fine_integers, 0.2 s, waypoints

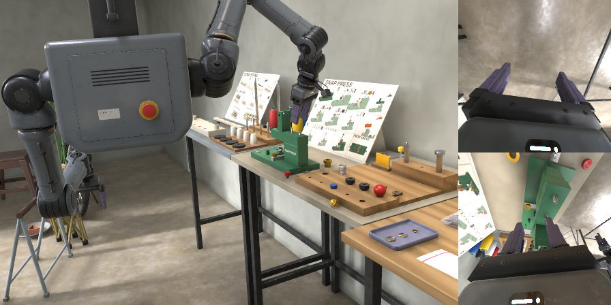R 263 -565 979, 33 12 -94, -58 81 -10, 46. L 469 220 672, 0 0 -100, 0 100 0, 94. Base. Camera -1126 -71 1268, 95 -16 -26, -19 -98 -7
26301,-56458,97887,-8742,26438,148,4575,46873,22042,67250,0,31415,0,9400,0,0,0

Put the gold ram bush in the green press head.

25832,-58940,97015,-12800,25549,-164,4575,46873,22037,67334,0,31415,0,9400,-8,-4,-1
